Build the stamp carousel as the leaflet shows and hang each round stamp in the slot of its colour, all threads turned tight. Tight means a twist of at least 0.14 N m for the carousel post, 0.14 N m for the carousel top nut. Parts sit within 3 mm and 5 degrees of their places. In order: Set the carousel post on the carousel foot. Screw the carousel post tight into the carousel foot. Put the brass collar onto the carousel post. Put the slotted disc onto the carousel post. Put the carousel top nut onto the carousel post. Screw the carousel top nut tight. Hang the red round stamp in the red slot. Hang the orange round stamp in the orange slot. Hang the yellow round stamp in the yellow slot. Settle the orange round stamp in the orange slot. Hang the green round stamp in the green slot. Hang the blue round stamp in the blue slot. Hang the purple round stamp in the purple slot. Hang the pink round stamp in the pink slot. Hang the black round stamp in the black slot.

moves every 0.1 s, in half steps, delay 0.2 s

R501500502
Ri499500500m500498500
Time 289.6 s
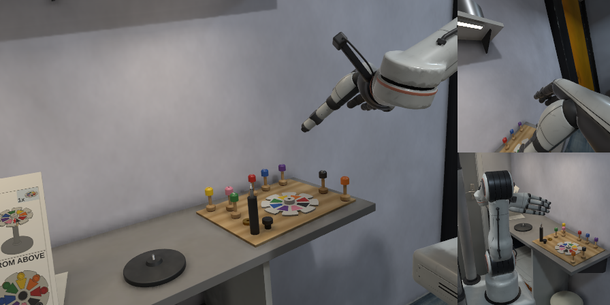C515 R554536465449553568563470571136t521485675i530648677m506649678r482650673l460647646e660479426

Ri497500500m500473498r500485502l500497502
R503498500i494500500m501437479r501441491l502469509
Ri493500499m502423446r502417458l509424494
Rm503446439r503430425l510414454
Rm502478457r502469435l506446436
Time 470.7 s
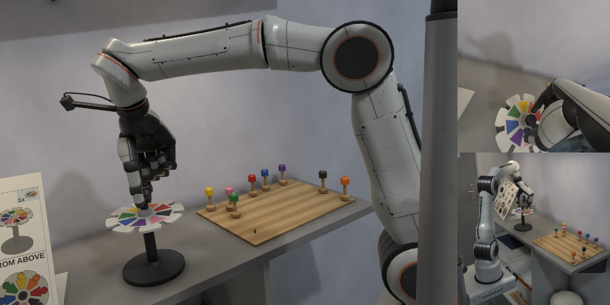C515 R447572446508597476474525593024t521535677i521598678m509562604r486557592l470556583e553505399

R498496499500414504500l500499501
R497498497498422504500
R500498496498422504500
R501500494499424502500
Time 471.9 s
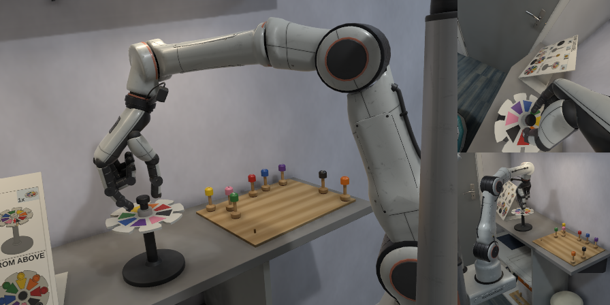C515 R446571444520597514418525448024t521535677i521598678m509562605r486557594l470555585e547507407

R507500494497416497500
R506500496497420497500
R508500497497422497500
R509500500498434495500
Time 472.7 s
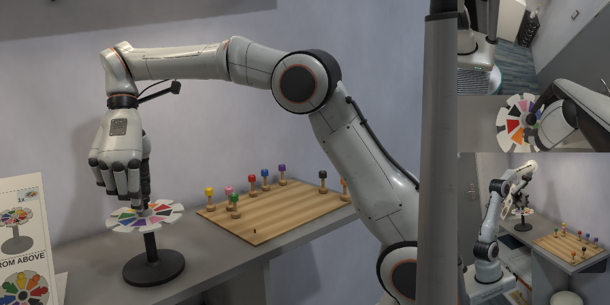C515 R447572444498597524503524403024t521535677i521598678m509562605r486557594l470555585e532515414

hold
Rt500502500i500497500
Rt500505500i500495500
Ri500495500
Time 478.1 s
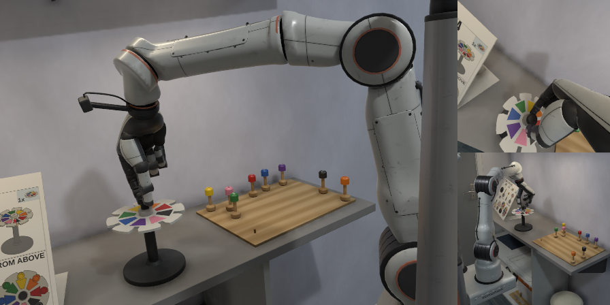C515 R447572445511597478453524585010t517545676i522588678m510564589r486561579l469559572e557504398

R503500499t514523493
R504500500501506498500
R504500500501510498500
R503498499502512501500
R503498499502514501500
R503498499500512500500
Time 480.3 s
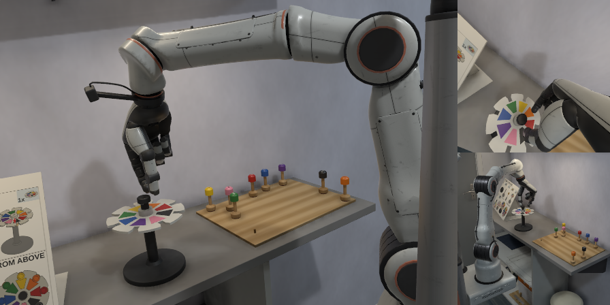C515 R452567453512598485450520584024t520535676i522599678m509562598r486557587l470556579e561503398

R563516580516466498500m500500503r500500503l501500503
R565516581518464499500
R566516583520464500500m500500503r500501502l501500503
R566516583518464499500r500501502
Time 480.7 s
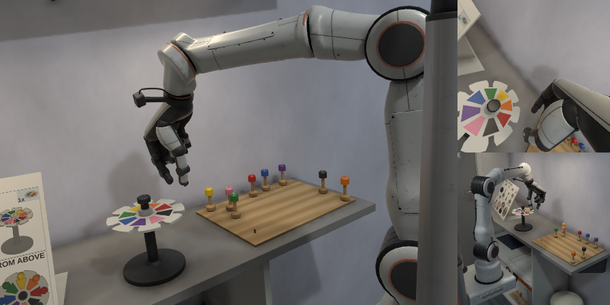C515 R467571473516599502427511568023t521536676i522598678m509562603r486556592l470555583e569503395

R562516582518466499500l500500501
R564516583517466501500m500500501
R565518581517466501500
R564518578518466499500
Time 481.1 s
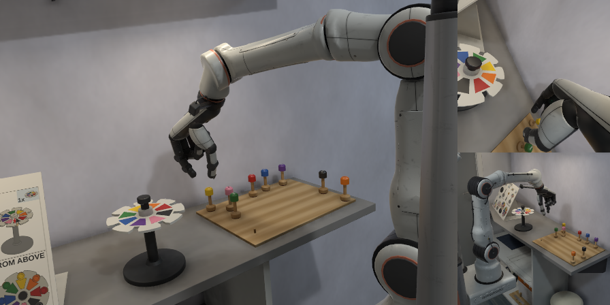C515 R479574490514598517413504549023t521536676i522598678m509562605r486557594l470555585e572503393

R560516577518466499500
R559516574516468498500
R559518574516468498500
R560518577516468498500
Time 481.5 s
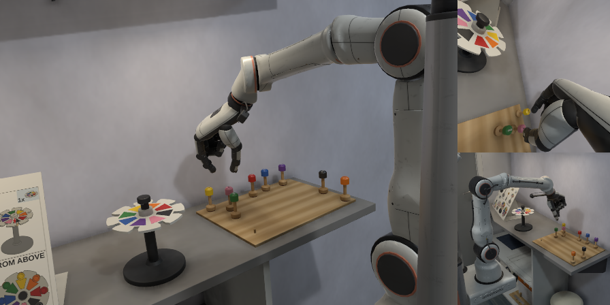C515 R492578508508594532403499525023t521536676i522598678m509562605r486557594l470555585e570503397

R563518580516466498500
R561520575516468498500
R553520564513474499500
R535520544510482498500
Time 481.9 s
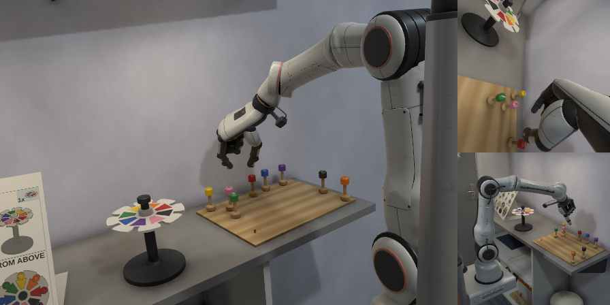C515 R506582528497589545400499497023t521536676i522598678m509562605r486557594l470555585e568504408

R522522525505488498500
R509514510
hold
R501500498
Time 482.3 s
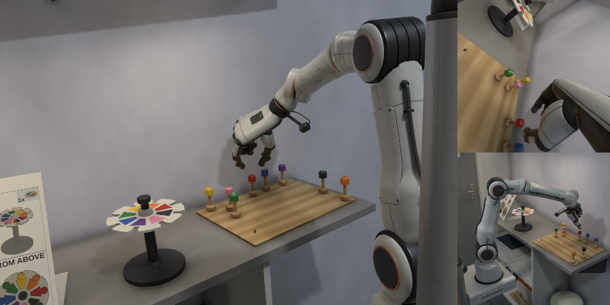C515 R511586536493587548401499486023t521536676i522598678m509562605r486557594l470555585e568506415

hold
hold
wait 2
R497498497
hold
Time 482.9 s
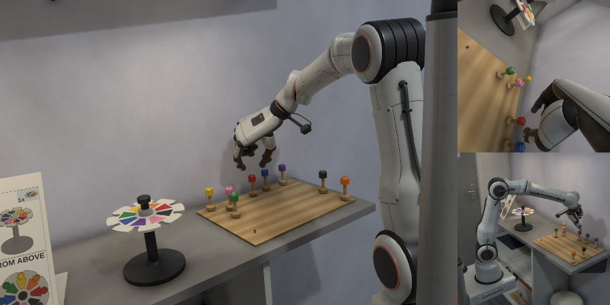C515 R511587536493587549401500487023t521536676i522598678m509562605r486557594l470555585e568506415

hold
R503500499t501499500i500501500
R500508504
R499518513t501505499i501494499m500500499r500500499l500500499
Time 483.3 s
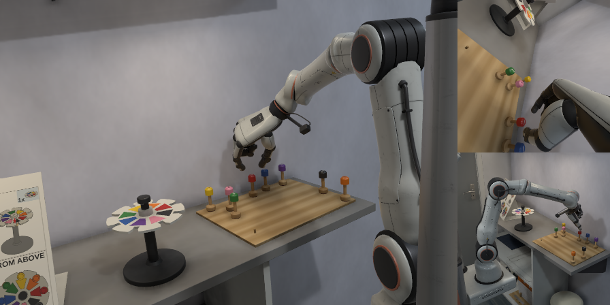C515 R511587535493587549401500487023t521536676i522598678m509562605r486557594l470555585e568506415

R498530514t500501500i500499500m499500500r499500500l501500500
R499536513502500501500t499502500i499497500l501500500
R498530505t500505499i500495499m500500499r500500499l500500499
R500520500t500499500i499500500m500500501r500501500l500501500
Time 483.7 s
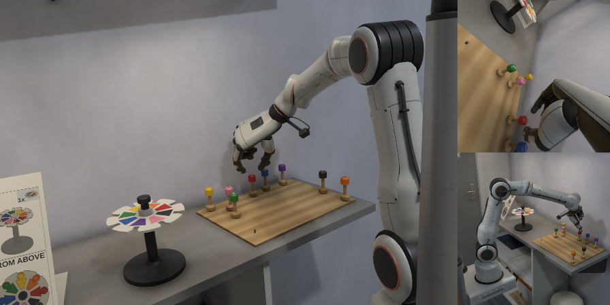C515 R510593538493587549401500487021t522537676i522597678m508562605r486557594l470555585e567507419

R501508498t500502500i500497500m501500500
Rt501510498i501489497m500500497r500501497l500501497
Rt500500501i500499500m500501500r500499500l500499500
R501498498t501507499i501493499m500500499r500500498l500500498
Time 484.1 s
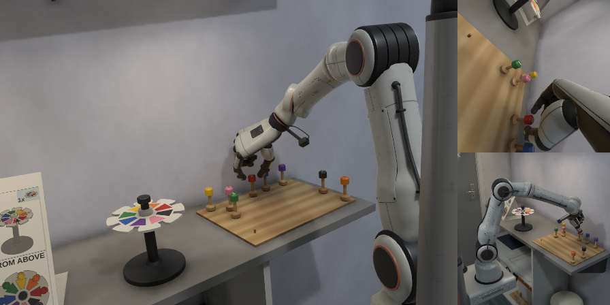C515 R510596539493587549401500487014t522542675i522591677m509561604r486558593l470556584e567507420

Rt499493502i498507502m500500503r500500502l501500502
Rt500498501i499503501l501500501
Rt499501501i499500501
Rt500505500
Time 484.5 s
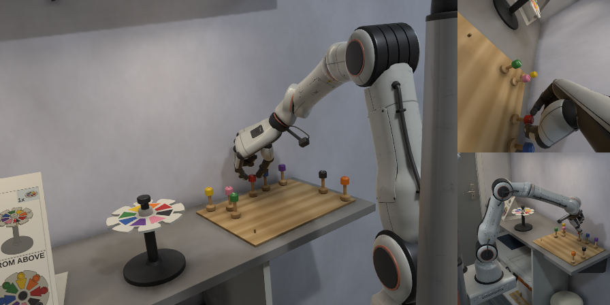C515 R510596539493587549401500487013t522542676i522591677m509561604r486557593l470556583e567507420

Rt500505500i500495500
Rt500504500i500495500
Rt500504500i501495500
Rt500502499i500497499
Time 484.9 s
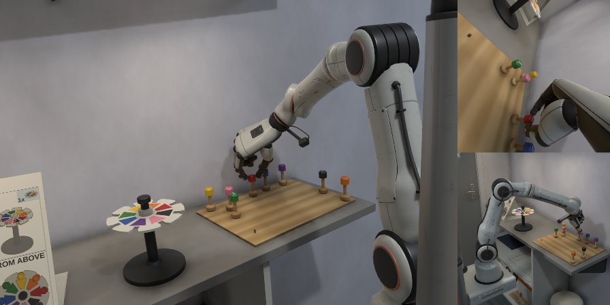C515 R510596539493587549401500487009t522545677i522589678m509561605r486557593l470556584e567507420

Rt501507497i501493497m500500497r500500497l500500498
Rt501513496i502488496m500499495r500500496l501500496
Rt501515496i502487496r500500496
R501496498m500500495r500500496l501501496
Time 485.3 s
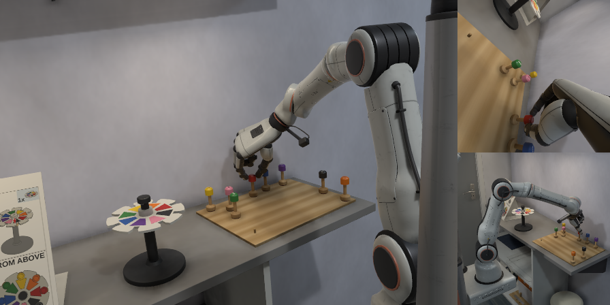C515 R510596539493587549401500487007t522546676i522587678m509562603r486557591l470556582e567507420

R501482498m500500495r500500496l501501496
R502464496t502513496r500501496
R499442488500496500500m500500496r500501496l500501497
R490426478498494499500m500500496r500501496l500501497
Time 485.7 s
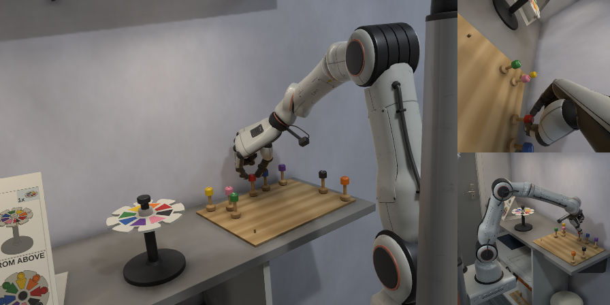C515 R510592539493587549401500487006t521547676i522587678m509561597r486557586l470557577e567507419

R480420456498488499500
R470428434498480499500m500500496r499501497l500501497
R463444420498476499500
R458460412498474499500m500501497r499502498
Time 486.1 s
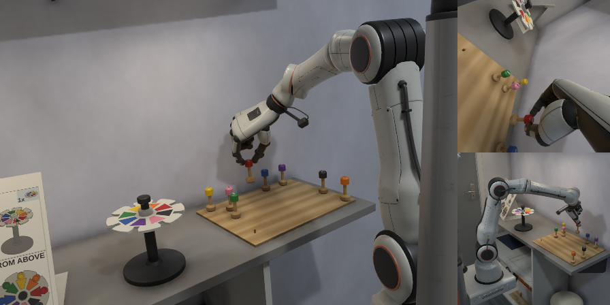C515 R506576530488587548403500477006t521547676i522587678m510561593r486558582l470558574e568505412

R456476406498470499500
R455486404496470498500m500502498r500502499l500501499
R455494404496470498500
R453498403496468500500
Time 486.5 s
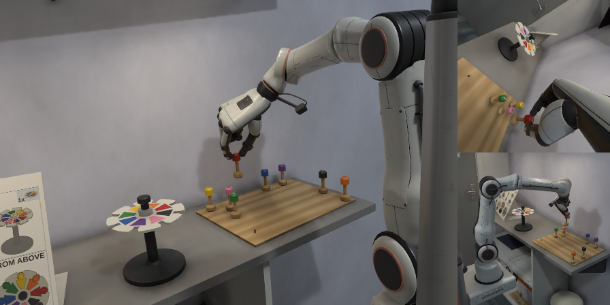C515 R497571512481587546409501460006t521547676i522587678m510562590r486560580l469559573e569503402

R452498405496468500500
R452498405496470500500
R455500404494470499500
R454500406496470500500
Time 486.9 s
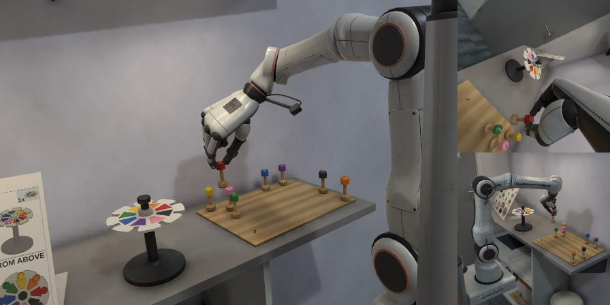C515 R486570491472587540420502440007t521547676i522587678m510564589r486561580l469560572e571503396

R458502416496472500500
R466504428496476500500
R478510451496484500500
R484518471497492501500
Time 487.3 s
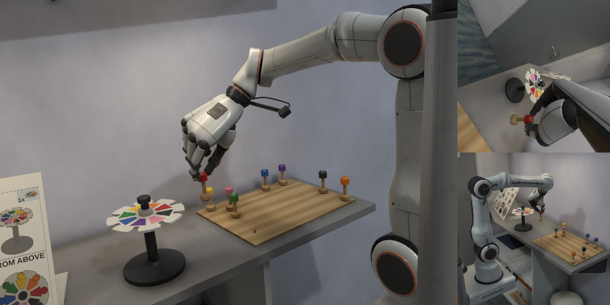C515 R475570470464588531436501423007t521547676i522587678m510564589r486561580l469560572e572503393

R480518476497496501500
R469514471
R469506471
R477500477
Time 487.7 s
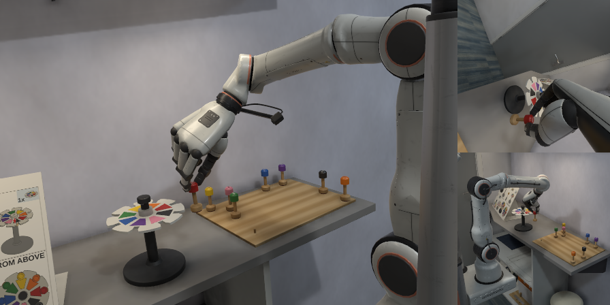C515 R469574463463588529439500421007t521547676i522587678m510564589r486561580l469560572e572503393

R488498488
hold
hold
hold
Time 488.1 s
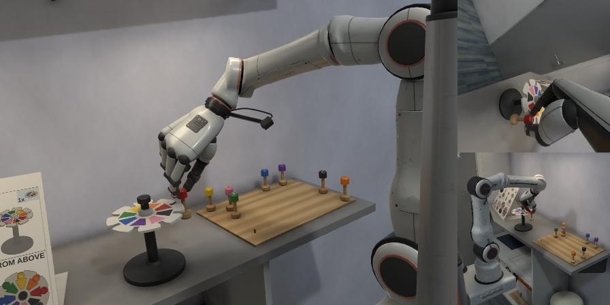C515 R466574460463589529439500421007t521547676i522587678m510564589r486561580l469560572e572503393

R503498499
hold
hold
hold
R492500492
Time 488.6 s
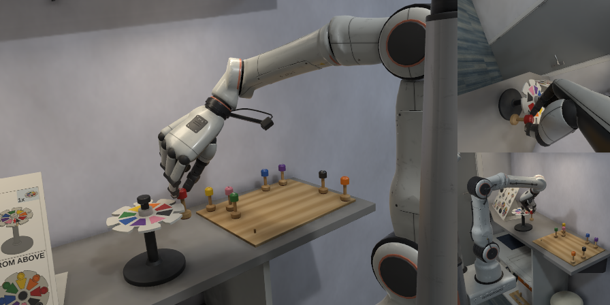C515 R466574460463588529439500421007t521547676i522587678m510564589r486561580l469560572e572503393

R483502484
R478502480
R481500479
R488498482500506500500
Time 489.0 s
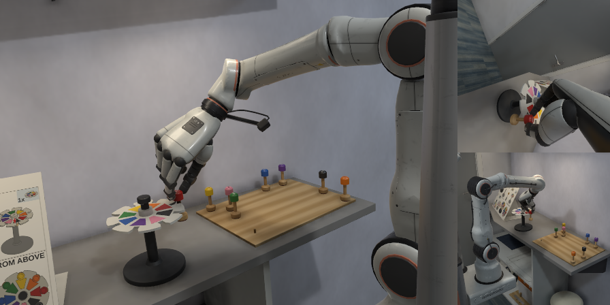C515 R463575457463589528439500421007t521547676i522587678m510564589r486561580l469560572e572503393

R496498483499514502500
R504498480501526503500
R510498476502536501500
R508496471502542501500
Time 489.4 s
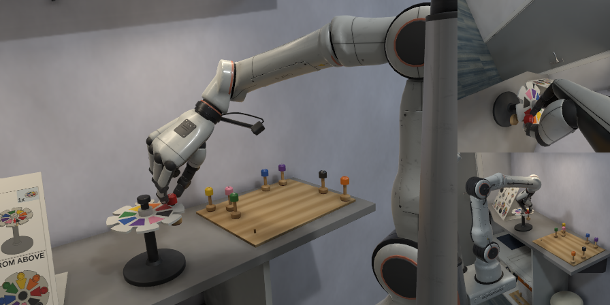C515 R462575453468589534428500431007t521547676i522587678m510564589r486561580l469560572e576503390

R507498470501546503500
R506498472501544503500
R503496473501538503500
R500496476501534503500
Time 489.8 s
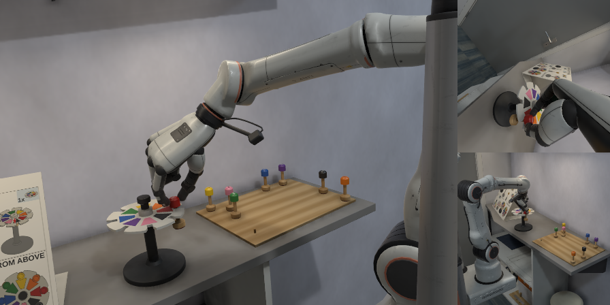C515 R463575448481589542409501458007t521547676i522586678m510564589r486561580l469560572e587505382

R499498478502534501500
R496498479502532501500t503514496
R496498485501524503500
R498502490501516503500
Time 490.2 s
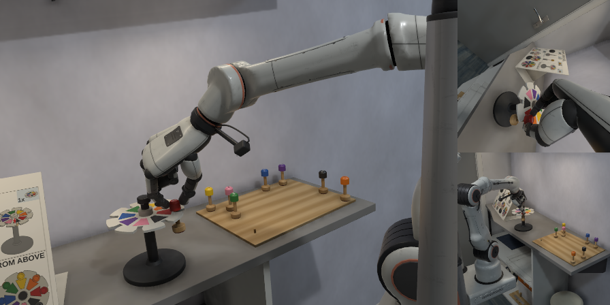C515 R463575443492589546402500482007t522547676i522586677m510564589r486561580l469560572e594506383

hold
hold
R500500500500500500500
Rt502513497i501489497
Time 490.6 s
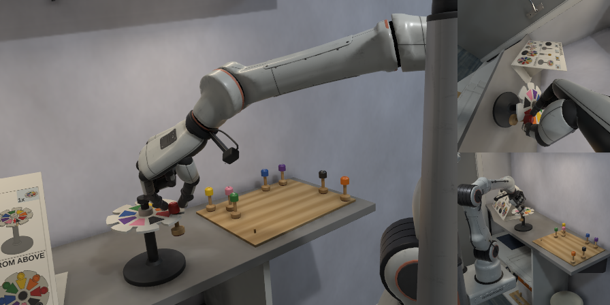C515 R463576442494588546401500487007t522547676i522586677m510564589r486561580l469560572e595506384

Rt501506499i501495499
R501500503500502500500t500499500i500501500
hold
R502500501500502500500t500499500i499502500
